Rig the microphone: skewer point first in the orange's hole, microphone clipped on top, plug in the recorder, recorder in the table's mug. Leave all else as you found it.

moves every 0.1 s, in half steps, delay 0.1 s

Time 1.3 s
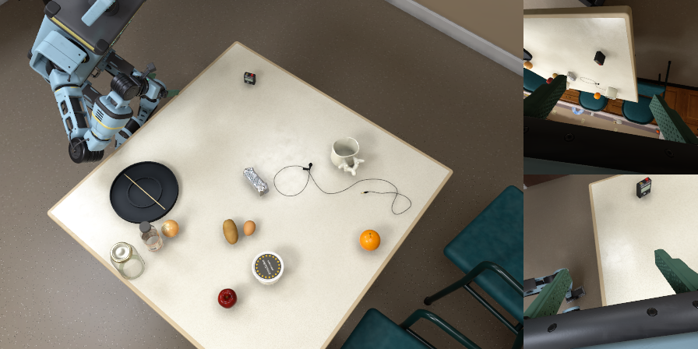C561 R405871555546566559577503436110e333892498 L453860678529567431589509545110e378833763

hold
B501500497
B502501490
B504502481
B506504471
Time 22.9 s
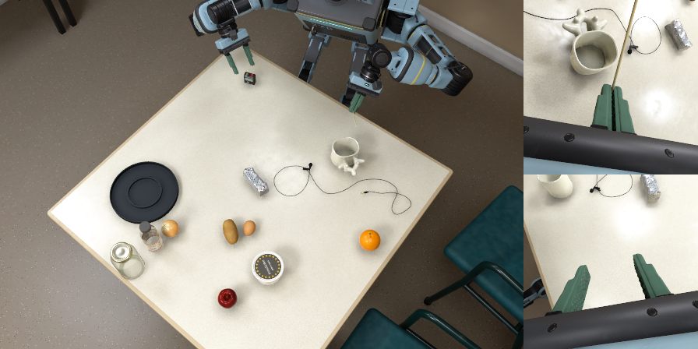C561 R479857558534578448417500444058e438872632 L575875521463580453407472525001e666861544

B509524493
B511526493
B512528492
B512529492
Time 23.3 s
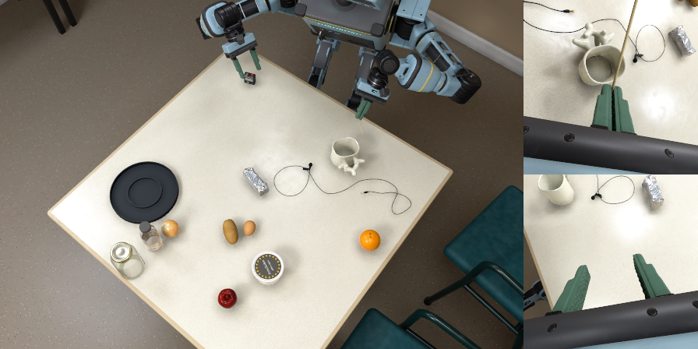C561 R485857551533579448416500446058e446872627 L581875513462580454408472527001e672861533

B513531491
B514533491
B514534490
B515535490
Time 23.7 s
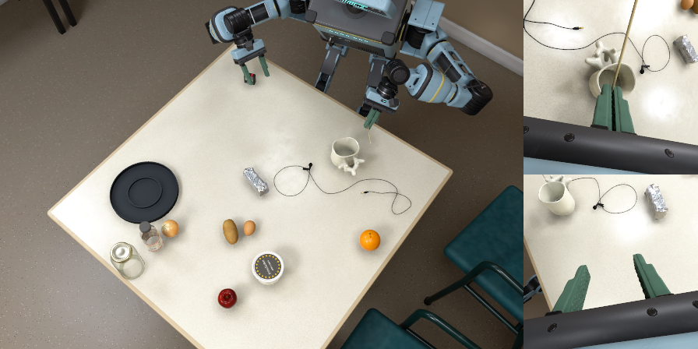C561 R493857543532579447414500449058e456872620 L588875502461580455409472529001e679861520

B516537490
B516538490
B516538489
B516539489
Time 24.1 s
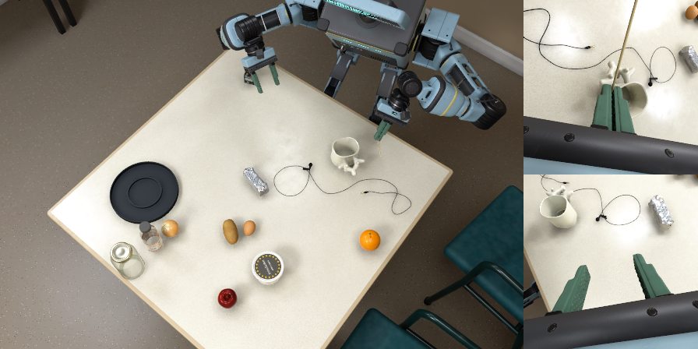C561 R502857534530579446413500451058e467872612 L595875489460580456410472532001e687861505

B517540489
B517540489
B517540489
B517540488
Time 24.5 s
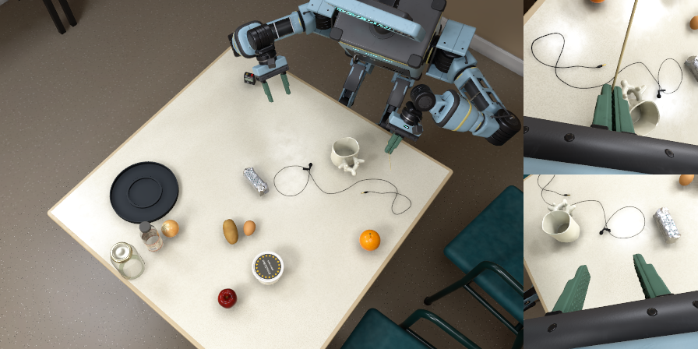C561 R511857523528579445411500454058e478872602 L603875476458580458411472535001e695861488

B516540488
B516539489
B516539490
B516538490
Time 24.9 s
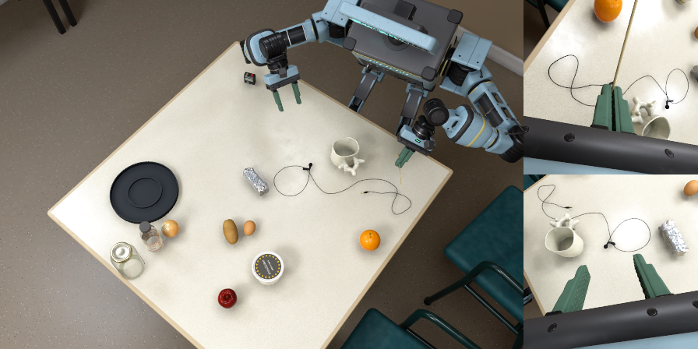C561 R520857513526579444410500457058e490872593 L609875462457580459412472538001e703861471

B516537489
B516536489
B515535490
B514533491
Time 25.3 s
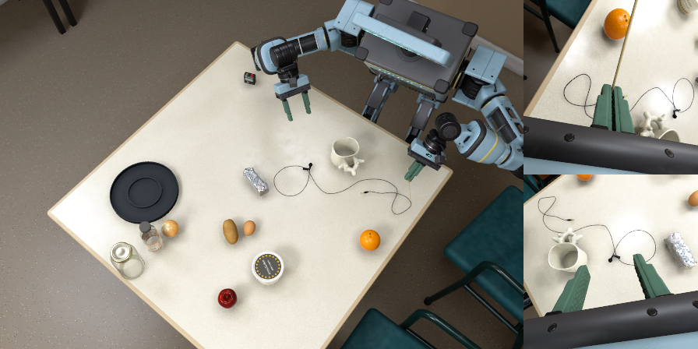C561 R527857503525579443408500460058e500872584 L615875449456580461413472541001e708861456

B513532491
B512530492
B512528492
B511526493
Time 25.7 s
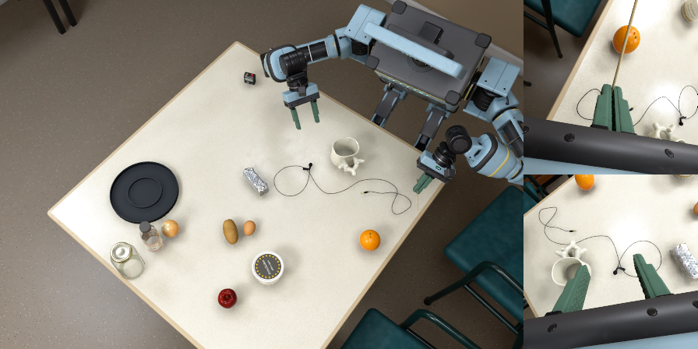C561 R533857494523579443407500462058e508872576 L620875439455580462414472543001e713861442

B510524493
B509522494
B508520494
B507518495
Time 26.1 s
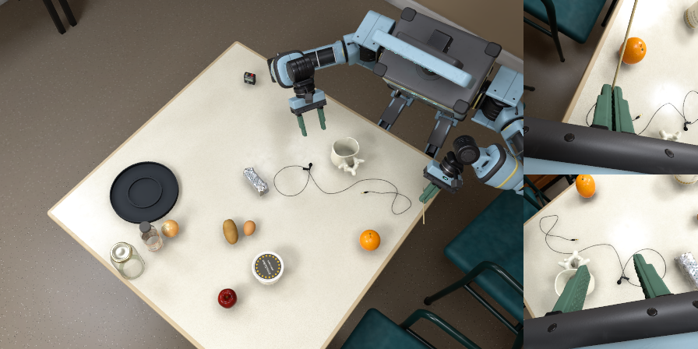C561 R537857488522579442407500464058e514872570 L623875431454580463415472545001e717861433

B506515496
B505512497
B504510497
B503507498
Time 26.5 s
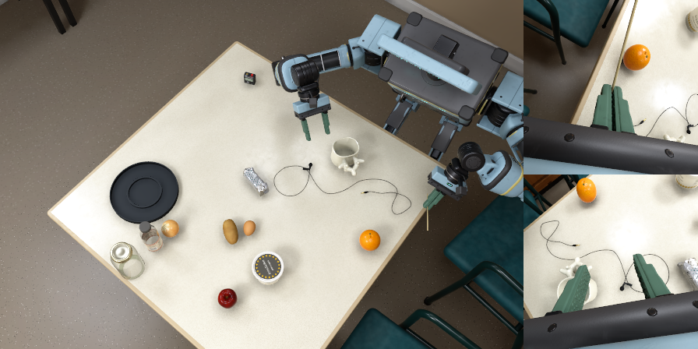C561 R540857484521579442406500465058e517872567 L625875426453580463416472546001e719861427

B502505499
hold
hold
hold
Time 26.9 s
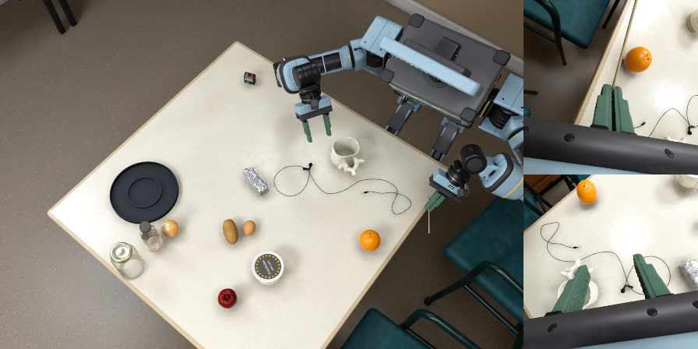C561 R541857483521579442406500465058e518872566 L626875425453580463416472546001e719861426

R493538508500496500500
R490578513500492500500
R485596517500490500500
R485592517500488500500
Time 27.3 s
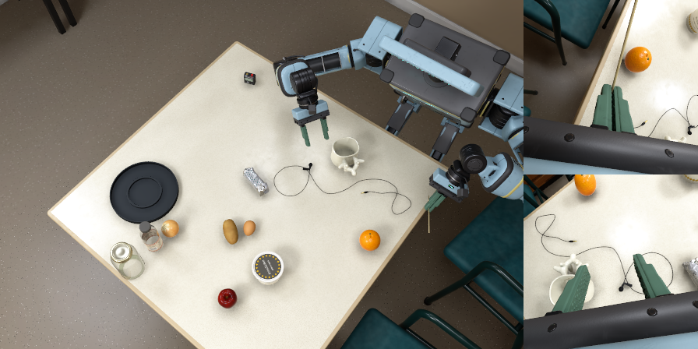C561 R538871485524579443408499461058e518879574 L625875425453580463416472546001e719861426

R485590517502488499500
R487592516502490499500
R487590516500490500500
R487586516500490500500
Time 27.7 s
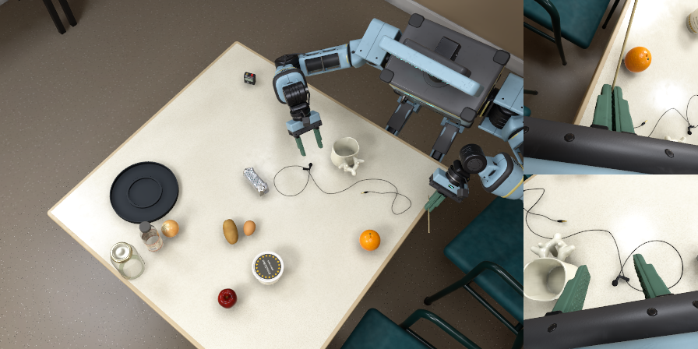C561 R535890489529579446411500453058e520887585 L625875425453580463416472546001e719861426

R489578512500492500500
R493572508
R497564505500498500500
R498554501
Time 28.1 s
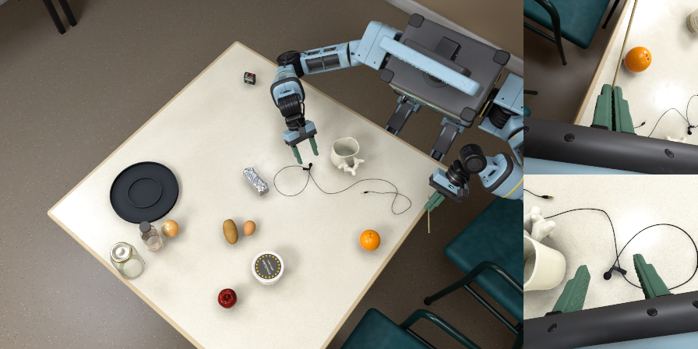C561 R534906491531579447413500450058e523892592 L626875425453580463416472546001e719861426

R500532500
R500510500
hold
hold
R500500500
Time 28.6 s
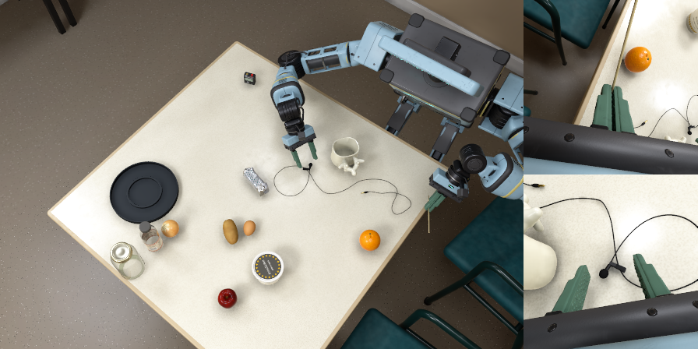C561 R534910491531579447413500450058e523893593 L626875425453580463416472546001e719861426

R500504500
R500508500
R500512500
R502512499
R502510499
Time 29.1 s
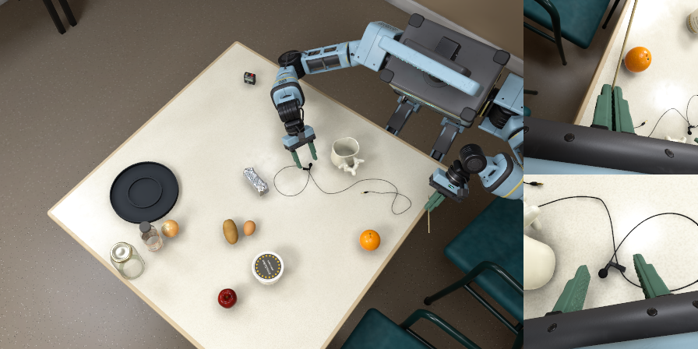C561 R534912491531579447413500450058e524894593 L625875425453580463416472546001e719861426

R502510499
R500510500
R500510500
R502512499
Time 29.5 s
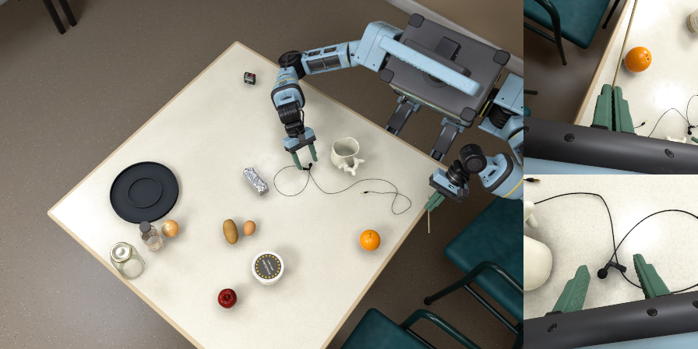C561 R534914490531579447414500450058e524894593 L625875425453580463416472546001e719861426

R502512499
R503510500
R503510500
R503508500
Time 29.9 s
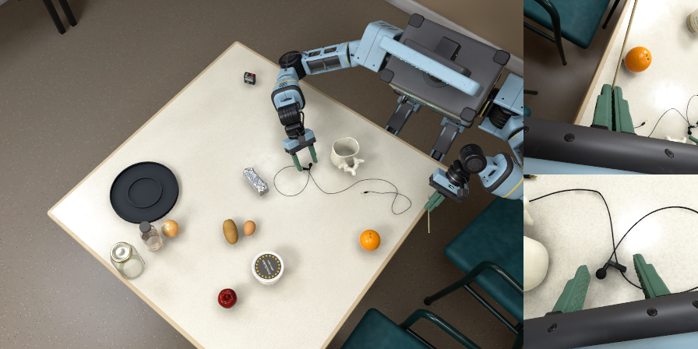C561 R534917490531579447413500450058e525895594 L625875425453580463416472546001e719861426

R500508500
R500508500
R500508500
R502508499
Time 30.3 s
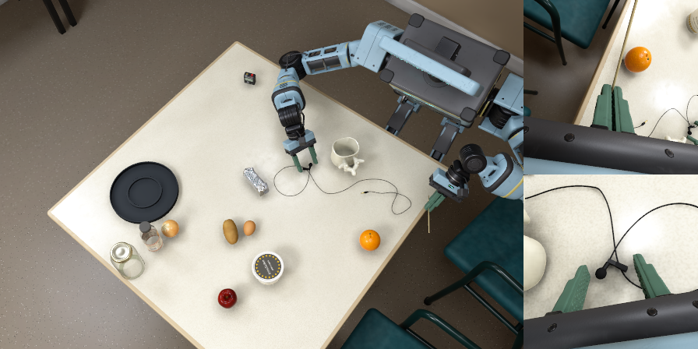C561 R534919490531579447413500450058e525896594 L625875425453580463416472546001e719861426

R502508499
R500500500
hold
hold
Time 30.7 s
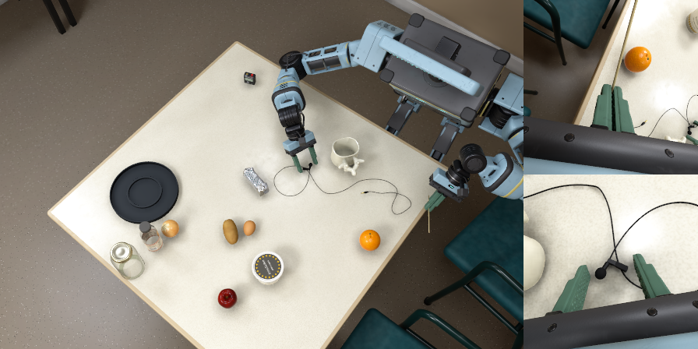C561 R534919490531579447413500450058e525896594 L626875425453580463416472546001e719861426

hold
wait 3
R500498500500500500460
R500498500500500500460
R500498500500500500460
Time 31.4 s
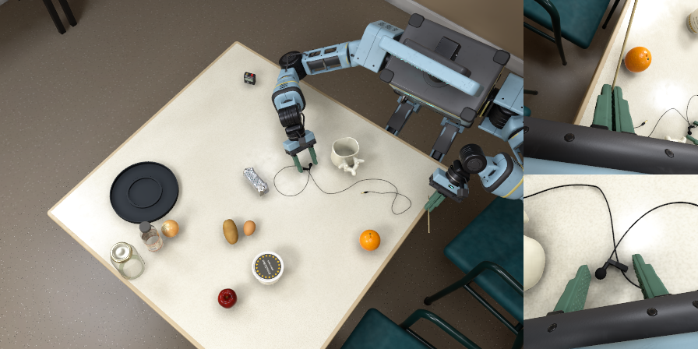C561 R534919490531579447413500450043e525896594 L626875425453580463416472546001e719861426

R500500500500500500460
R500500500500500500490
R500500500500500500490
R500500500500500500490
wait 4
R502468499 L478498492491508508500
R500436497502504499500 L456494484481518515500
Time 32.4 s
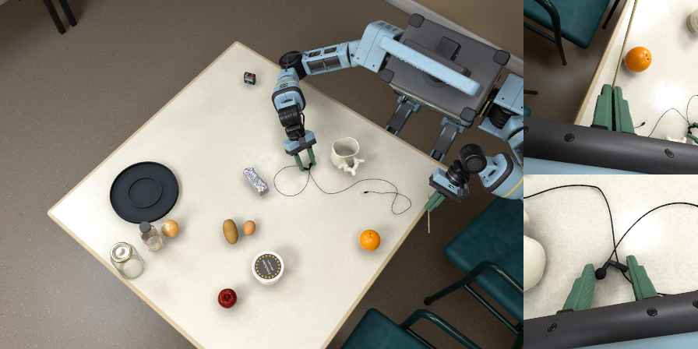C561 R535916490531579447413500450041e524895593 L624875424451579462417471548001e719862426

R504430489507514492500 L448494480479520519500
R509442480510522484500 L449494482478520520500
R513456474512528480500 L448494483478520520500
R513468474515530480500 L448494483477520519500
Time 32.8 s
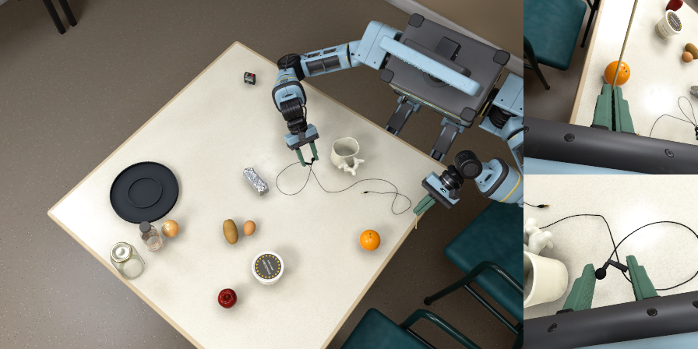C561 R536903487531579447408512464041e522892586 L613874420435564460430470565001e718866426

R514476473513530482500 L448492483477520519500
R511480473513530482500 L451492483479522519500
R513482474512532480500 L451494483479522519500
R513482474512532480500 L451492483478520520500
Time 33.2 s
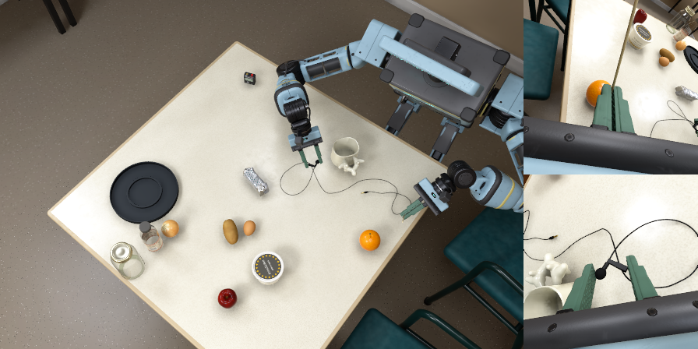C561 R539899481530580448405528487041e522892577 L601872416421548462446473580001e717871426

R513482474513530482500 L450492486478520520500
R514482473515530480500 L450492486478520520500
R514482473515530480500 L450492486479520519500
R513482474513530482500 L452494488479520519500
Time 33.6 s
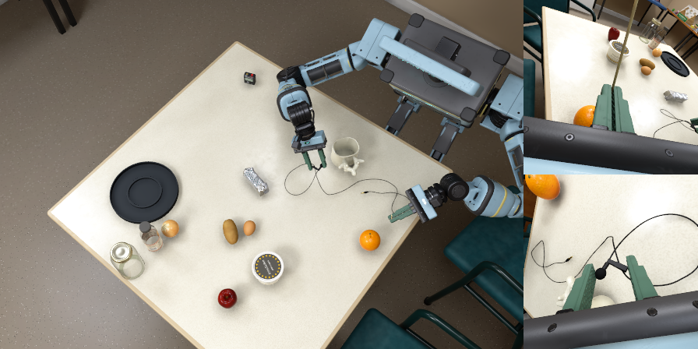C561 R542895475531581450410542512041e522890569 L590870413410530469462480590001e713876426

R513482474512532480500 L452494488478520520500
R513484474512532480500 L453500486478520518500
R513482474513530482500 L461512490481518515500
R513482474513530482500 L472526494486514514500
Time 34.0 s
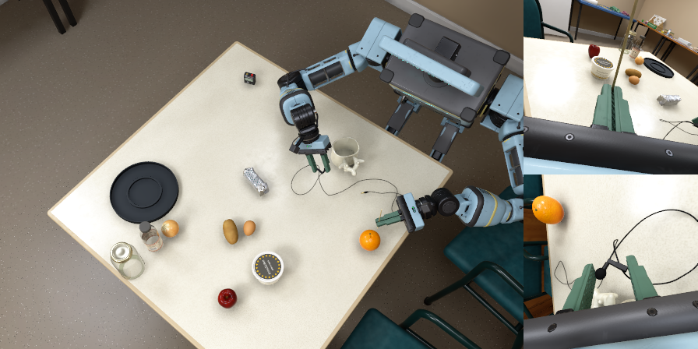C561 R545891470531581451423552537041e523889561 L580870411403514479478491597001e709879426

R513482474513530482500 L486540498492508509500
R513482474513530482500 L498540501
R516482475512530480500 L503524503
R514480473512532480500 L501508502
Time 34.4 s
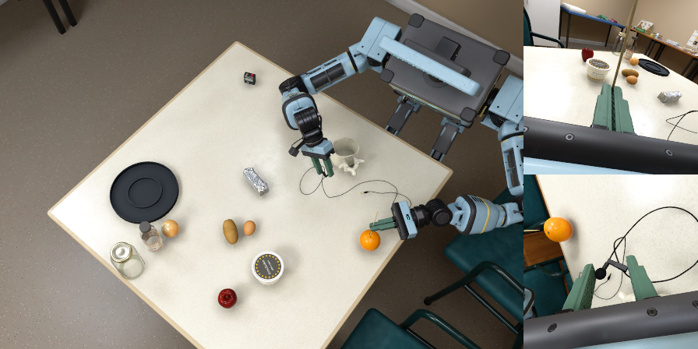C561 R548887464532581452442557558041e525887554 L579878411402509482482494598001e708884428

R513482474515532480500
R513482474515530480500
R513482474512530480500
R514482473512530480500
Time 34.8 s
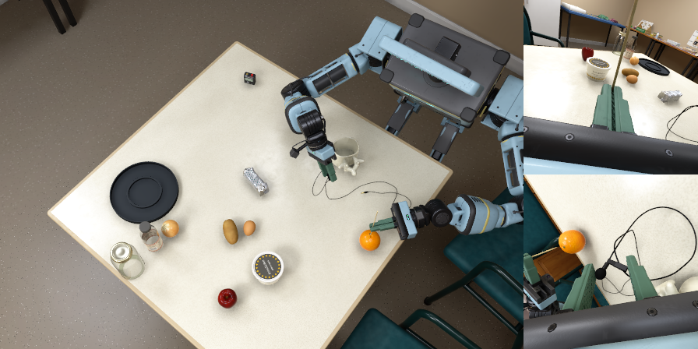C561 R551883458533581452466557574041e527884547 L579878411402509482481494598001e708885428

R514482473513530482500
R513482474513530482500
R513482474513530482500
R513480474512530480500
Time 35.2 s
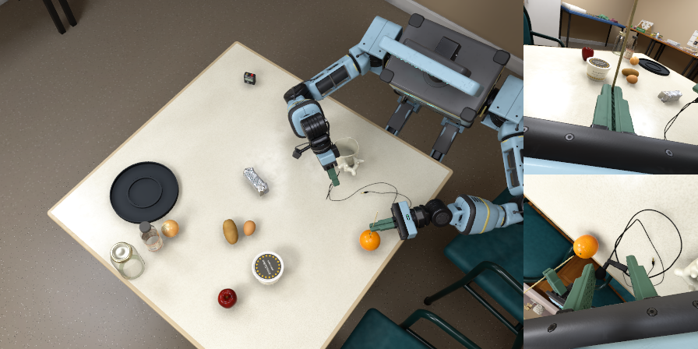C561 R554879453534581453492552585041e529881540 L579878411402509482481494598001e708885428

R514480473512532480500
R514482473513532482500
R513482474513530482500
R513482474512530480500
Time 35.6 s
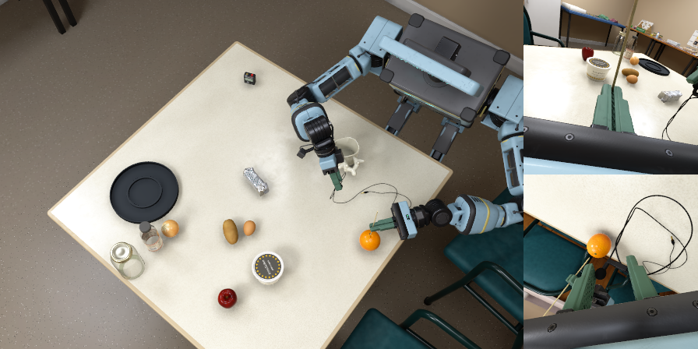C561 R557875447535581453519543588041e532878534 L579878411402509482481494598001e708885428

R513480474512530480500
R513482474515530480500
R514482473515530480500
R514482473513530482500
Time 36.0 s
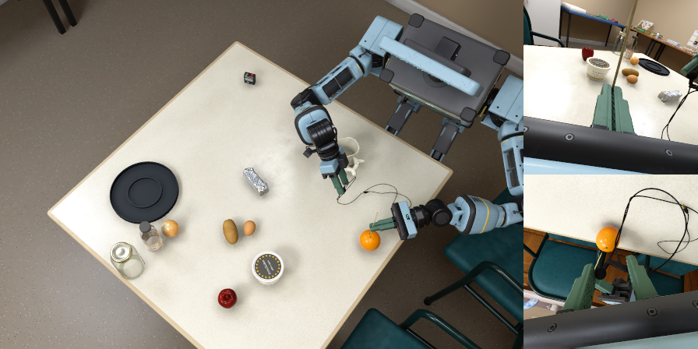C561 R560871441537580454545528585041e536874528 L579878411402509482481494598001e708885428

R514482473513532482500
R514482476512528483500
R509490485507518489500
R501496494
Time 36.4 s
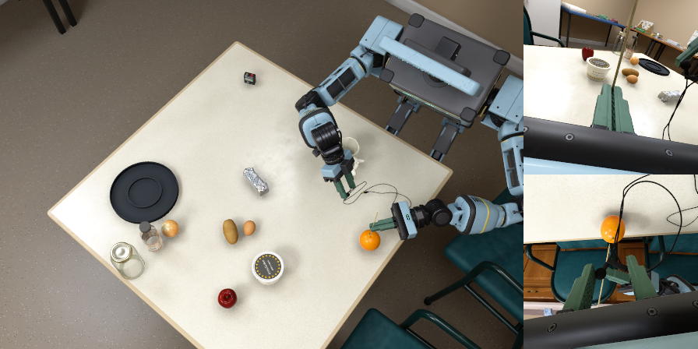C561 R562868437537580453563515576041e539871524 L579878411402509482481494598001e708885428

hold
hold
hold
hold
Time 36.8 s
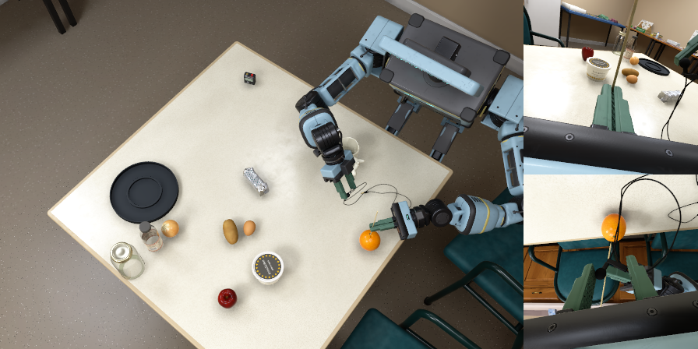C561 R562868437537580453563515576041e539871524 L579878411402509482481494598001e708885428

hold
hold
hold
hold
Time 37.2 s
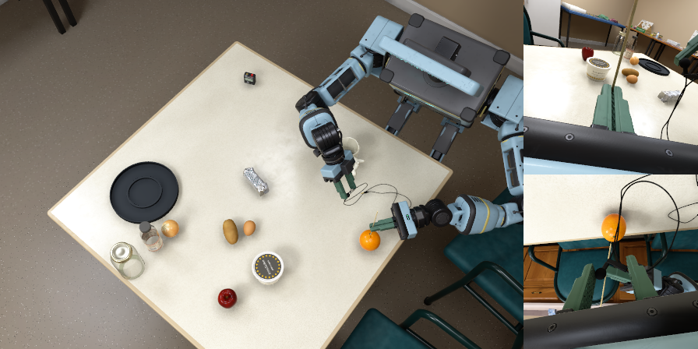C561 R562868437537580453563516576041e539871524 L579878411402509482481494598001e708885428

L502508499
L503516497
L503512497
hold
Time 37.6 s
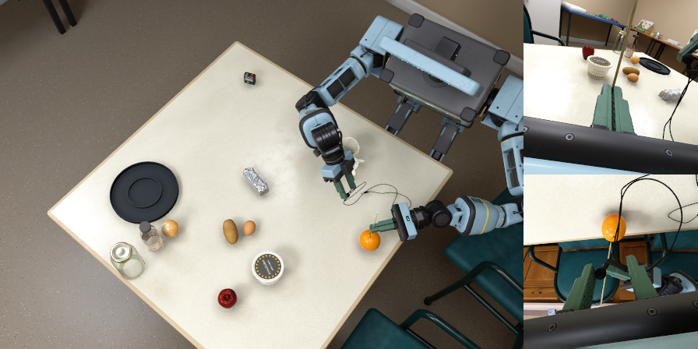C561 R562868437537580453563515576041e539871524 L579880410402509482481494598001e709886428

L501500502
hold
L500500500
hold
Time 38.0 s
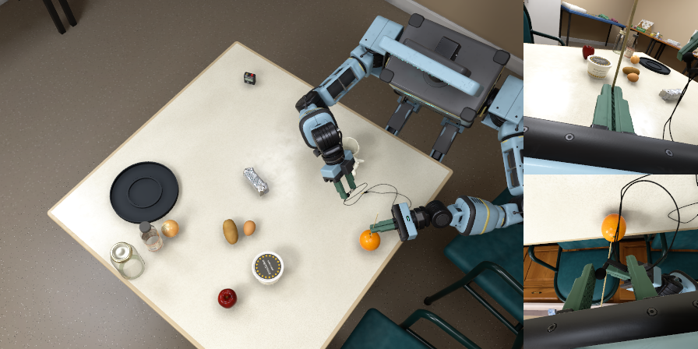C561 R562868437537580453563516576041e539871524 L579880410402509482481494598001e709886428

L500504500
L500510500
L500512500
L501512502
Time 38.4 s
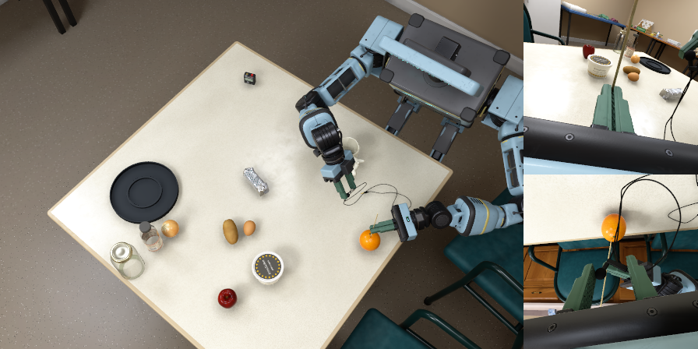C561 R562868437537580453563516576041e539871524 L579882410402509482481494598001e709887428

L501512502
L501512502
L500512500497500500500
L501512502
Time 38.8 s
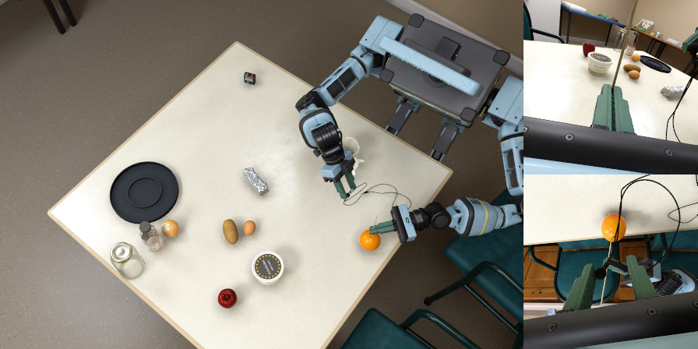C561 R562868437537580453563516576041e539871524 L580884411402509482481495598001e709888429

L501512502500500500500
L501510502
L500510500
L500512500
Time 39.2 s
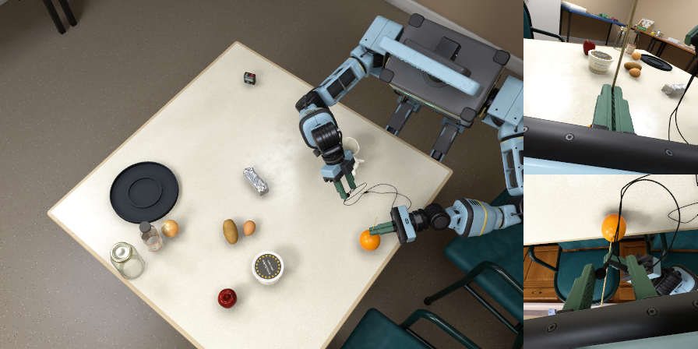C561 R562868437537580453563516576041e539871524 L580886411402509482481495598001e709890430

L501512502
L501512502
L501510502
L500510500
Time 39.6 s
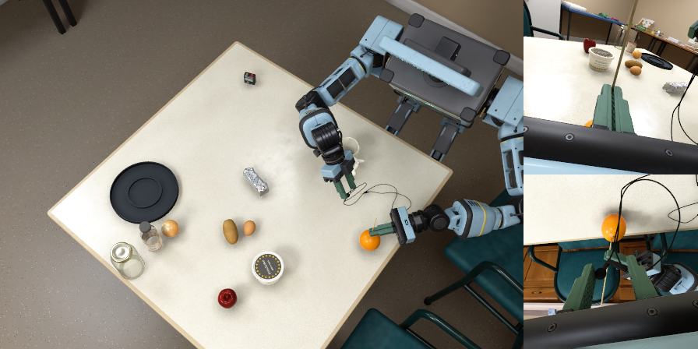C561 R562868437537580453563516576041e539871524 L580889411402509482481495598001e710892430

L501512502
L501514502
L501512502
L500510500
